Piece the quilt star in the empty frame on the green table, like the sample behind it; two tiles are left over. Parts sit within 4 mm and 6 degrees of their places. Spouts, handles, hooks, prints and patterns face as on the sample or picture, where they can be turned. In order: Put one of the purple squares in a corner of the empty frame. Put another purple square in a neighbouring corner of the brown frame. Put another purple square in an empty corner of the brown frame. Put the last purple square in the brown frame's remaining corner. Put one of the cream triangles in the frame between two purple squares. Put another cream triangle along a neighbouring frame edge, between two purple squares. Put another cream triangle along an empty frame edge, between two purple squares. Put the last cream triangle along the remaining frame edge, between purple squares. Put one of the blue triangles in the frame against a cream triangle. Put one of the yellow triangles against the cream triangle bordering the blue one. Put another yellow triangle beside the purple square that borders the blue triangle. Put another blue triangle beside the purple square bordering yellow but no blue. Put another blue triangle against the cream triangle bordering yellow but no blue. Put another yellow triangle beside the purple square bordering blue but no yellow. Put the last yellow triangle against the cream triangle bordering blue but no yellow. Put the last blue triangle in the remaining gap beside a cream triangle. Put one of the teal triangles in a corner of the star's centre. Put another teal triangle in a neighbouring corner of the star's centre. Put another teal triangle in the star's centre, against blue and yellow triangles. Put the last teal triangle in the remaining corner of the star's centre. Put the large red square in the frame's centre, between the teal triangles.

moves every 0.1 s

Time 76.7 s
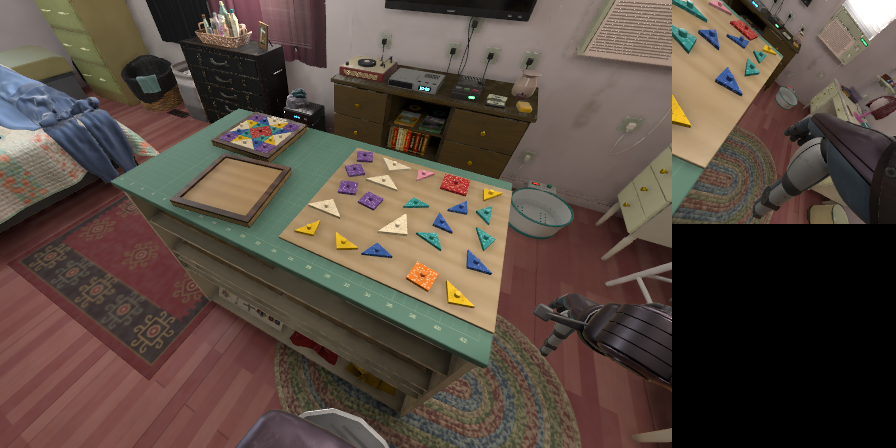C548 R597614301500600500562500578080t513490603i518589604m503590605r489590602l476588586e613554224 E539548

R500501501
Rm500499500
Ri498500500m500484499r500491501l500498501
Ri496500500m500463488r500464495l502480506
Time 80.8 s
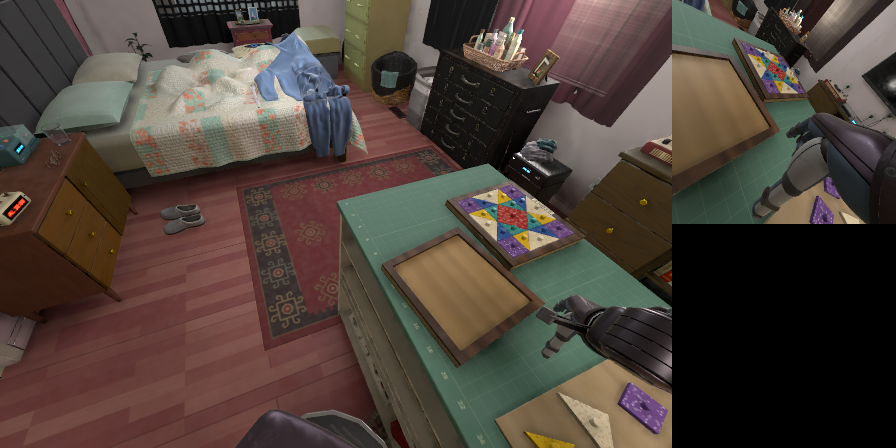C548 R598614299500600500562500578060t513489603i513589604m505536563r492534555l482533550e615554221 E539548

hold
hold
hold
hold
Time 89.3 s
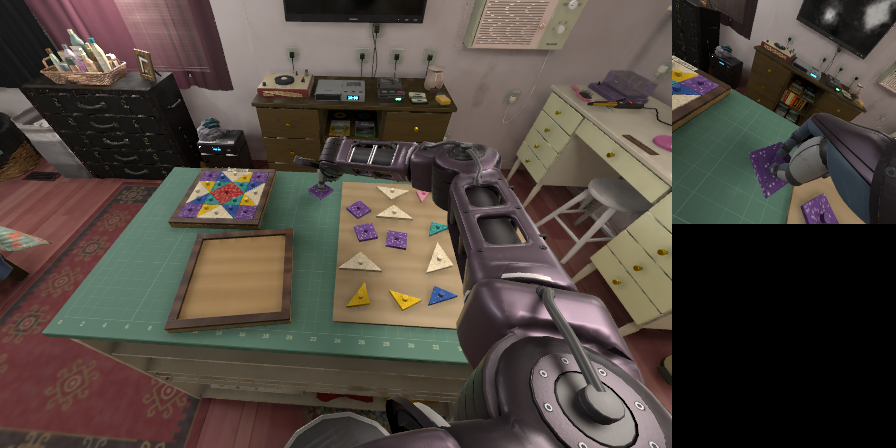C548 R490618402475597503511500599002t512529605i513550606m505537557r492534551l482534546e549559336 E472548

R453502473499482501500e487499502
R453502473500482500500e484500502
R452501474500482500500e480500502
R452501474500482501500e478500502
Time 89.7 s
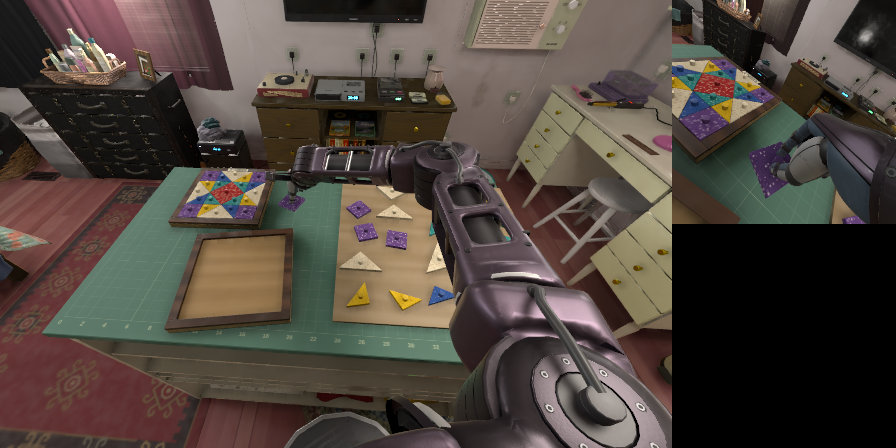C548 R468618389475597496482500598002t512529605i513550606m505537557r492534551l482534546e541560337 E472548

R453501474499482501500
R454501474499482500500
R453501474500482500500
R453502474500483500500
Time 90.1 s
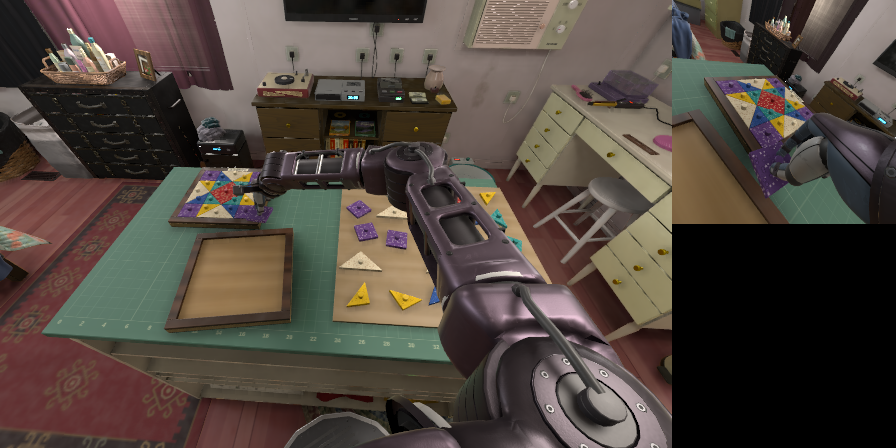C548 R450618378477597490460500592002t512529605i513550606m505537557r492534551l482534546e530560337 E472548

R453503474500483500500e467501495
R454504475500483500500e463501494
R456507476500483501500e463504492
R463510480500486501500t502506499
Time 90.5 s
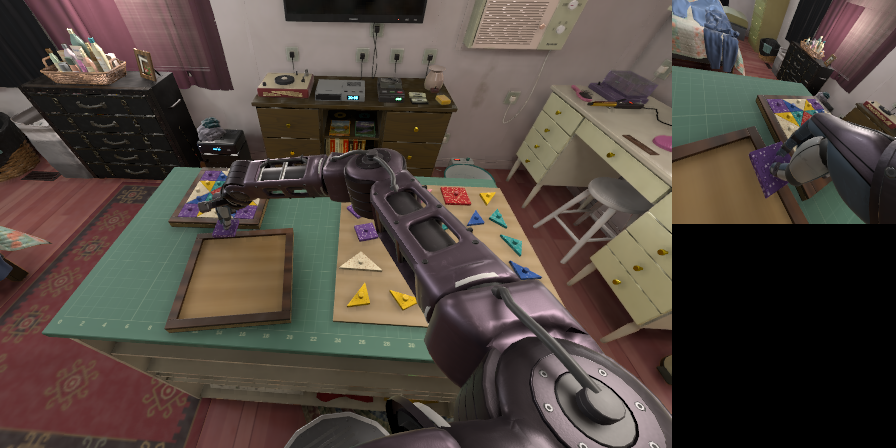C548 R429619365481597484436500577002t512529605i513550606m505537557r492534551l482534546e515562335 E472548

R471512485500490500500
R483512491500495500500
R493510497
R498507501
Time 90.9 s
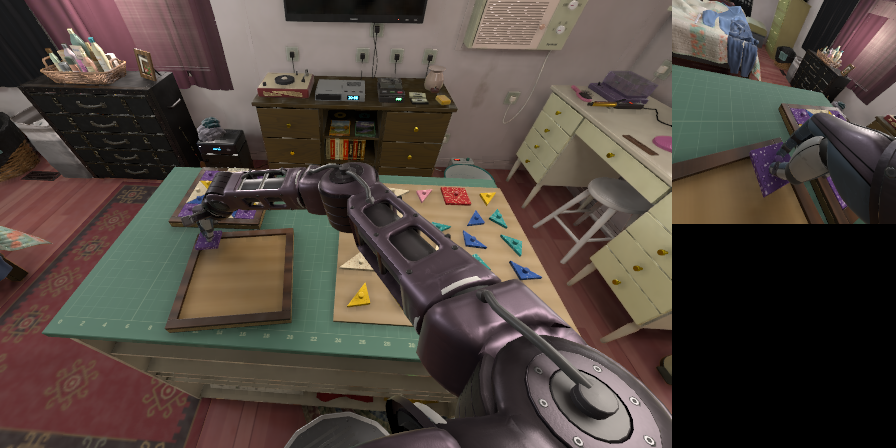C548 R421623360482597482429500571002t513529605i513550606m505537557r492534551l482534546e508565331 E472548

R500505502
hold
hold
hold
R500504501
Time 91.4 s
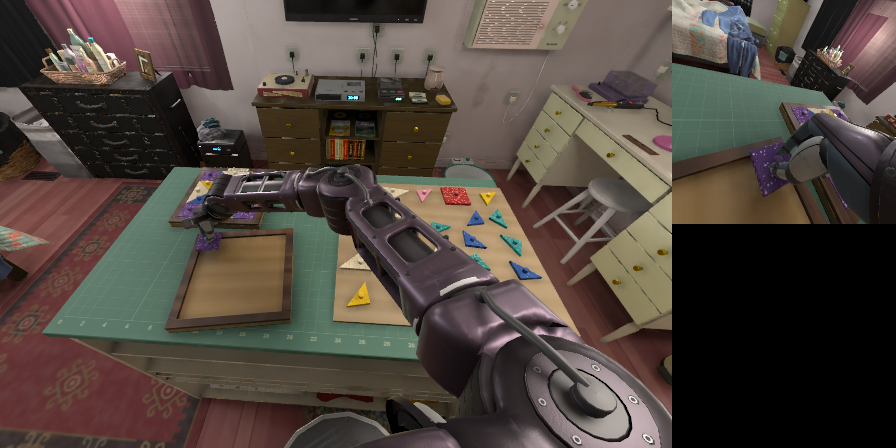C548 R421624360482597482429500571002t513529605i513550606m505537557r492534551l482534546e507566331 E472548

R500507501
R500509501
R500509502500499500500
R499509502
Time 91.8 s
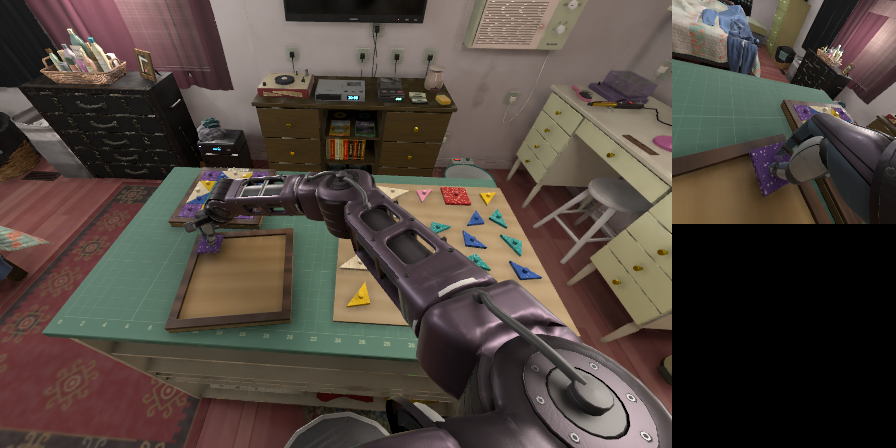C548 R421627360482597482429500571002t513529605i513550606m505537557r492534551l482534546e507568330 E472548

R499509502
R498507503
R497505504
R498505503
